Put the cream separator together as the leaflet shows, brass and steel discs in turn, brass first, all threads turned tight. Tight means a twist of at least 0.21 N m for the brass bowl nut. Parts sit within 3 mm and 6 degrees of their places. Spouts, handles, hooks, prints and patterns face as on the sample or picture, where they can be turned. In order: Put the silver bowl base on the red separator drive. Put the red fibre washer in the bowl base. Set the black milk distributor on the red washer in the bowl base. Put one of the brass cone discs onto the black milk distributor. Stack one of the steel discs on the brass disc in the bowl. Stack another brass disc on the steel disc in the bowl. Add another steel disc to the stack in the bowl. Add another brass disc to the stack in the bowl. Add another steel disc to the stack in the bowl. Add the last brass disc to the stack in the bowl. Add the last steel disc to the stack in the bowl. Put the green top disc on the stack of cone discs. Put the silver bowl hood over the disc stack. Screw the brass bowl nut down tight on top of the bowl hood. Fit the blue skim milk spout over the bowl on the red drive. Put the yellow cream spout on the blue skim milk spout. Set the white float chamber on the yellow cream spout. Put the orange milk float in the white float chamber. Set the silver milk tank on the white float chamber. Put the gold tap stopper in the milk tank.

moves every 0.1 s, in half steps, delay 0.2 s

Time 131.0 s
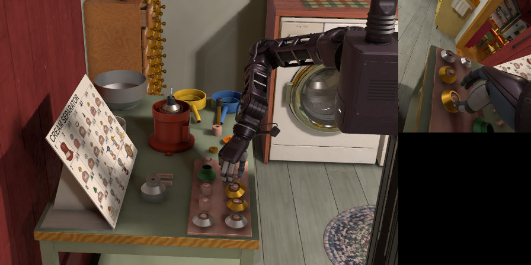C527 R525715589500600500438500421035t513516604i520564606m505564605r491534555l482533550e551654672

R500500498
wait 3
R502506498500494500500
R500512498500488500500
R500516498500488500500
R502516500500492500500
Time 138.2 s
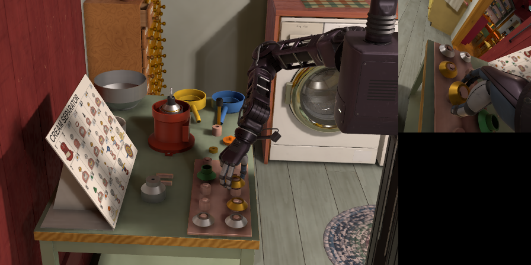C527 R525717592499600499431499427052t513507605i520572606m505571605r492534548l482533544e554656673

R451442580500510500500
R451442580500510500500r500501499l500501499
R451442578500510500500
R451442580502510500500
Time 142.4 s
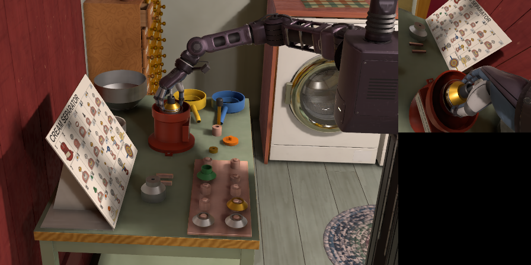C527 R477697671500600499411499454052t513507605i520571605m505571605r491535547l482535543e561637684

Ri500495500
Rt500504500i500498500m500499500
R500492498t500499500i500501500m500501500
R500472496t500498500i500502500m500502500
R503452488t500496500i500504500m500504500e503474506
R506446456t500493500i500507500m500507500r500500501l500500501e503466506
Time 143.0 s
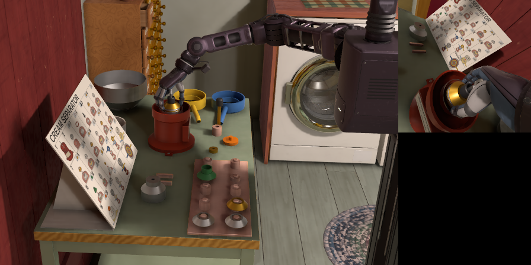C527 R477696671500600499411499454054t513506604i519572605m505572605r491536547l482535543e561637684

R509454420t500495500r500499503l500499503
R511476397l501498504
R516496389r500499505l501499504
R520512387l500500503
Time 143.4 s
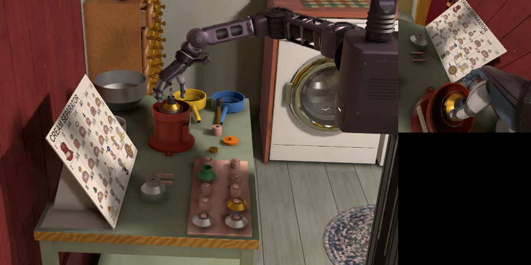C527 R478687662500600499411499454067t513500604i519579605m505578605r491535548l481534544e562631685

R522520387r500500503l500500502
R524526388e470498479
R526528390r500500502l501500501
R527530392
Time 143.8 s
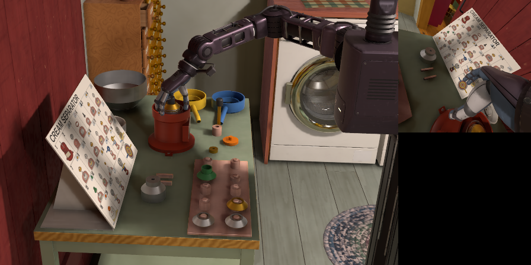C527 R481688639499600499411499454068t513499604i519580605m505579605r491534553l482533548e558631682

R529530392
R531532392r500499501l500500501
R531534394
R531536394500500502500
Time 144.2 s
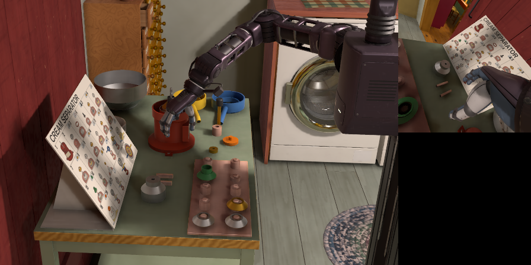C527 R486695617500600499411499454068t513499604i519580605m505579605r491534555l482533549e550633676

R531534394e457538438
R531536392e458536432
R531536394
R531536394
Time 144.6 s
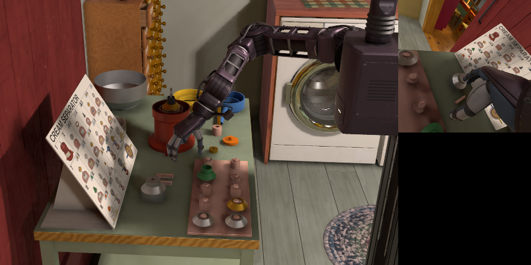C527 R492702594499600499411499454068t513499604i519580605m505579605r491533556l482533550e541641665

R531534394
R531532394e475538412
R529532400e481532412
R525526418
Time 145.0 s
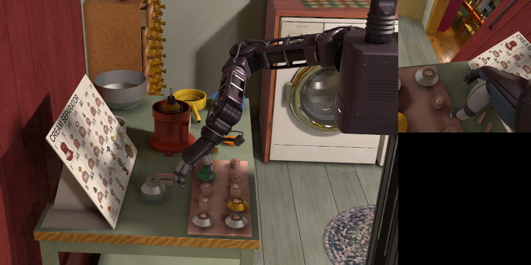C527 R498710572499600499411499454068t513499604i519580605m505579605r491533556l482533550e534650648

R517516441
R509508469
hold
hold
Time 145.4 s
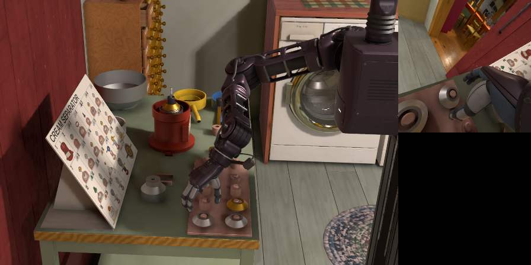C527 R503715555499600499411499454068t513499604i519580605m505579605r491533556l482533550e531656633

hold
hold
hold
R502500500
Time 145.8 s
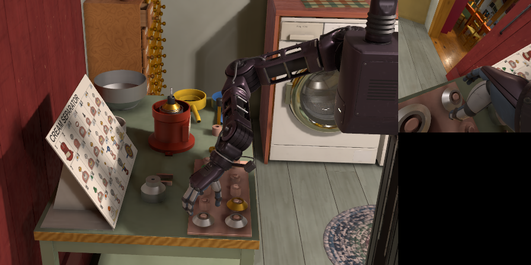C527 R503716554499600499411499454068t513499604i519580605m505579605r491533556l482533550e531656631

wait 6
R500518498
R500536498
R502544498
R502540500
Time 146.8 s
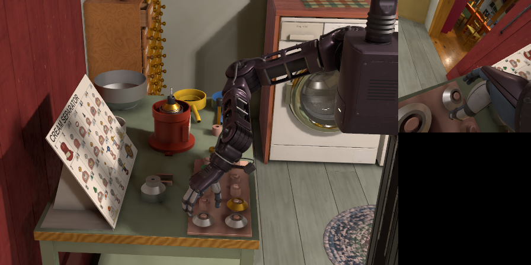C527 R503718554499600499411499454068t513499604i519580605m505579605r491533556l482533550e531657631

R502524498
hold
hold
hold
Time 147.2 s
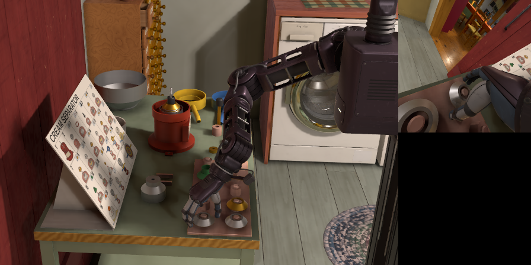C527 R503725554499600499411499454068t513499604i519580605m505579605r491533556l482533550e533662630

Rt500506500i500494500m500495500
hold
Rt500506500i500494500m500495500
Rt500505500i500495500m500495500
Ri500497500m500498500
Rt500508500i500496500m500497500r500500498l500500498
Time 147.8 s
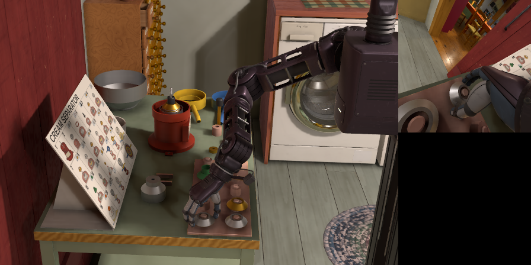C527 R503725554499600499411499454057t513505604i519574605m505575605r491533556l482533550e533662630

Rt500510500i500495500m500497500l501500498
Rt501510500i500494500m500495500r500500497
R502490500l501500498
R500474500r500500498e492482503
R497460510r500500498l500500498e489470513
R494454528e491464531
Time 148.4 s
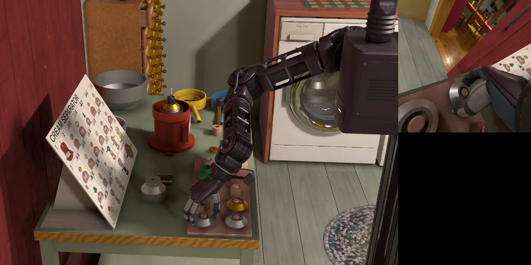C527 R503724554499600499411499454053t513507605i520572605m505572605r491533553l482533548e533662630

R490450551r500500498l500500498
R483448577
R478450592r500501498l500501498
R478452598e521450588
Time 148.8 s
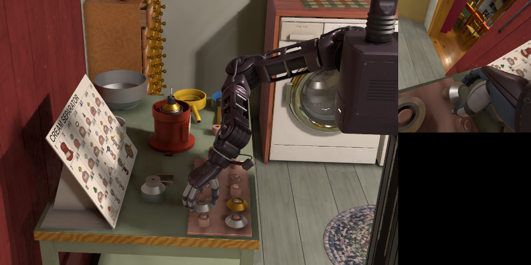C527 R502715560499600499411499454053t513507605i520572605m505572605r492533551l482533546e532655637

R480454597e525448582
R478452596r500501498l500501499
R478452594
R478450596
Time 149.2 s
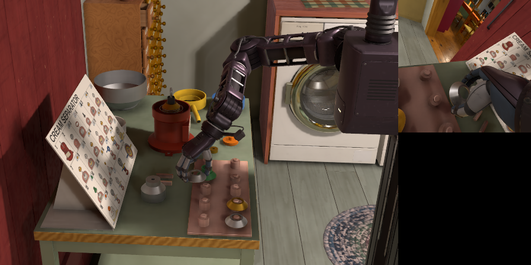C527 R497705580499600499411498454053t513507605i520572605m505572605r492534549l482534544e536645655

R480452597
R480452595e547454558
R478452596
R478454596
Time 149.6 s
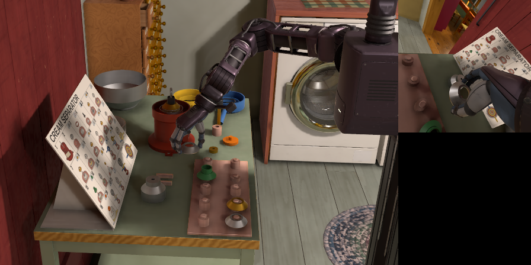C527 R493695601499600499412498453053t513507605i520572605m505572605r492535547l482535543e545636670

R480456597
R480458599
R480462599
R477464602
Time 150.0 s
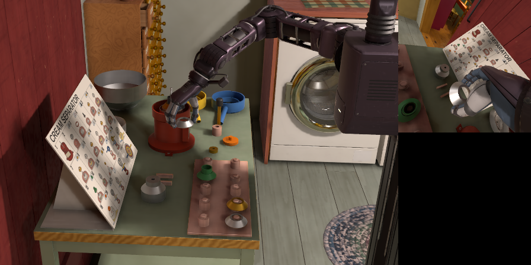C527 R488685621499600499411498454053t513507605i520572605m505572605r492535547l482535543e555629680

R477470604
R477476604e519496512
R477486602e511498507
R477496604e502504502
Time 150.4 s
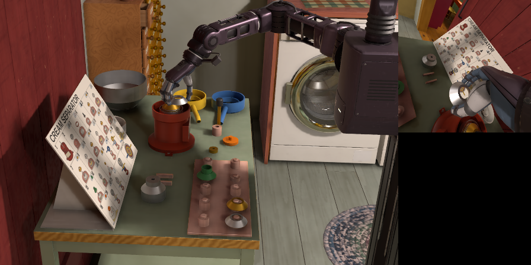C527 R483678643499600499411498454053t513507605i520572605m505572605r492535547l482535543e563627685

R480504591
R486508567
R493508540
R497504516
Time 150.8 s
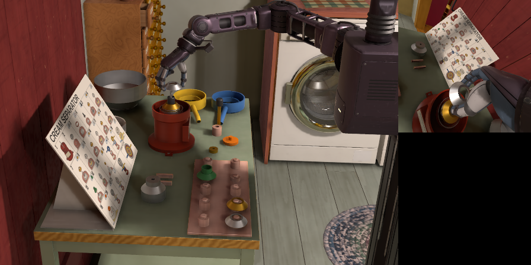C527 R478677665499600499411498454053t513507605i520572605m505572605r492535547l482535543e564628686

hold
hold
hold
hold
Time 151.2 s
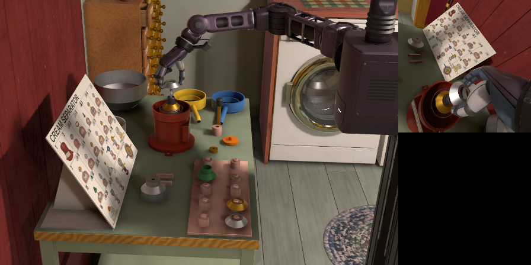C527 R477678670499600499411499454053t513507605i520572605m505572605r492535547l482535543e563629686

hold
R502496496
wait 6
R502518498
R502540498
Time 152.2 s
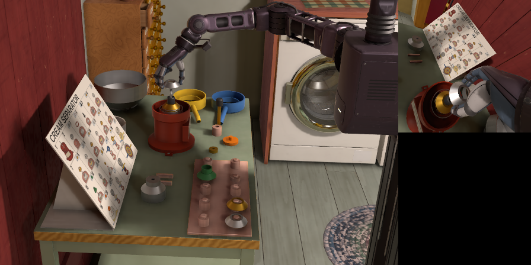C527 R477678670499600499411499454053t513507605i520572605m505572605r492535547l482535543e563629686

R502554498
R500556498
R500544498
R502532496
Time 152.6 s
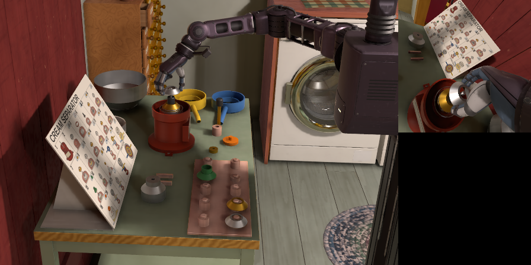C527 R477685670499600499411499453053t513507605i520572605m505572605r492535547l482535543e563632685

R502526496
R502528498
R502520498
hold
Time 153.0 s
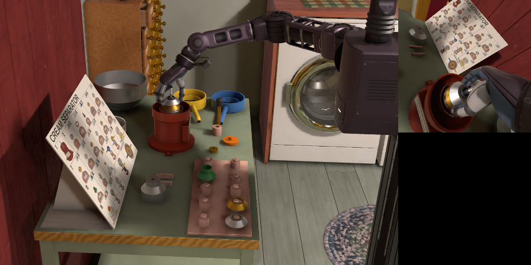C527 R477693670499600499411499454053t513507605i520572605m505572605r492535547l482535543e562635685

hold
hold
Rt501505500i499497500m500498500r500501500
R500494498t500499500i500499500m500499500r500500499
R502472496t500498500i500502500m500502500r500499500
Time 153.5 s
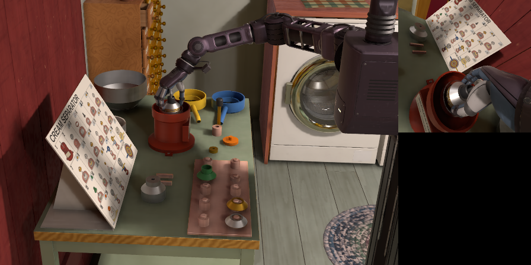C527 R477696670499600499411499453053t513507605i520572605m505572605r492535547l482535543e562637684

R505452488500498500500t500496500i500505500m500505500r500499500e507474507
R518446455500494500500t500494500i500508500m500508500r500500501l500500501e515468511
R531454420500492500500i500506500m500506500r500499503l500500503e517472512
R541478399500492500500r500499506l500499503e515484509
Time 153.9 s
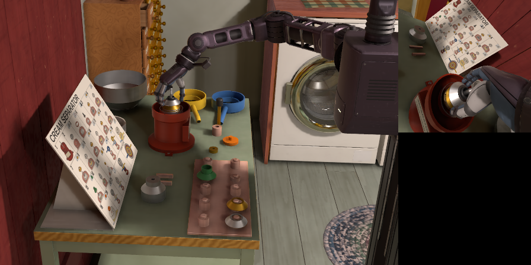C527 R477691669499600499412499453058t513504605i520574605m505574606r492534547l482535543e562634685

R545498393500492500500t500499500l501498505e509488507
R549518394500492500500l501498503
R551524396500492500500r500500502l501499502
R553530396498492498500l500500502
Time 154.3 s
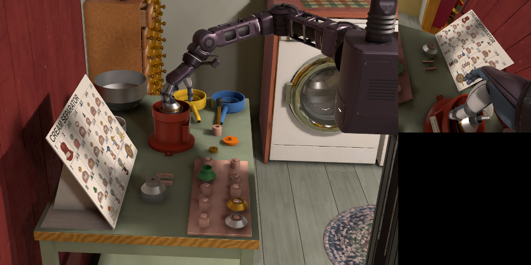C527 R485686651499600500414499448069t513499605i520580605m505580606r492533552l482534547e565630687

R553532398498494498500r500500501
R553536400500494500500r500501501
R555538400500494500500
R555538400
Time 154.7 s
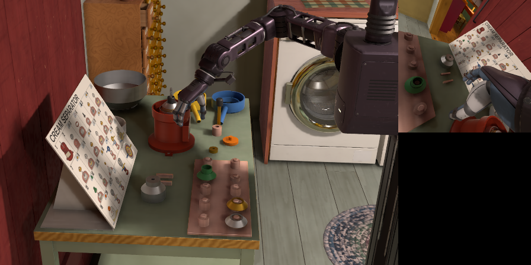C527 R495692630499600499417499444069t513499605i520580605m505580606r492533554l482533550e563631686

R553540402500496500500
R552540404e457540460
R554540404498498500500
R554540404498498500500
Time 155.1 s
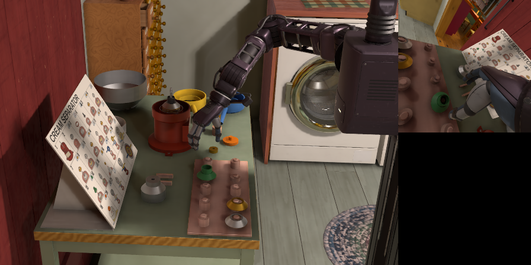C527 R506700609499600500419499441069t513499605i520580605m505580606r492534555l482533550e556639680

R554540404500498500500
R553538402500498500500
R550536406500498500500e466558425
R543530423e474546434
